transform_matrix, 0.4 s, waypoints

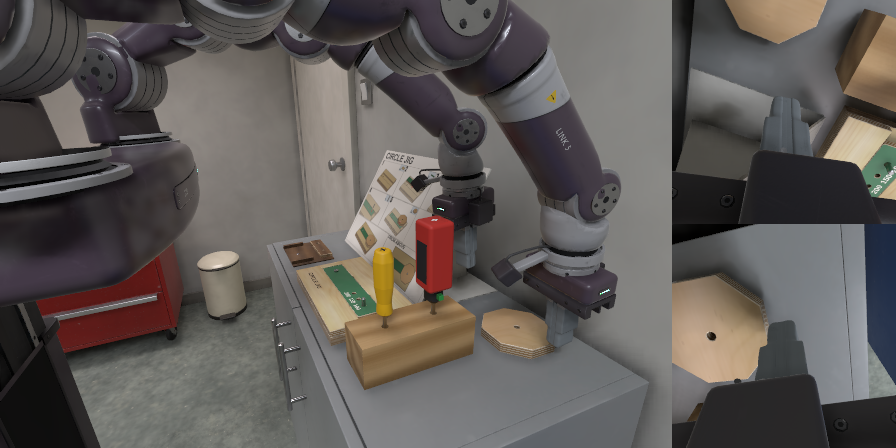R 614 -172 854, 14 6 -99, -2 -100 -6, 0. L 568 -18 922, 10 -1 -99, -99 -14 -10, 0. Base. Camera 192 -465 1183, 29 90 -32, 94 -32 -7
right matrix: 0.991 -0.017 0.136 0.614 -0.025 -0.998 0.060 -0.172 0.135 -0.063 -0.989 0.854; gripper: 0.000
left matrix: 0.139 -0.985 0.100 0.568 -0.990 -0.140 -0.006 -0.018 0.020 -0.099 -0.995 0.922; gripper: 0.000
base: 0.000 0.000 0.000

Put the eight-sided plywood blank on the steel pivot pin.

right matrix: 0.991 -0.017 0.135 0.614 -0.025 -0.998 0.060 -0.172 0.133 -0.063 -0.989 0.853
left matrix: 0.343 -0.899 0.272 0.605 -0.936 -0.353 0.014 -0.029 0.083 -0.259 -0.962 0.877
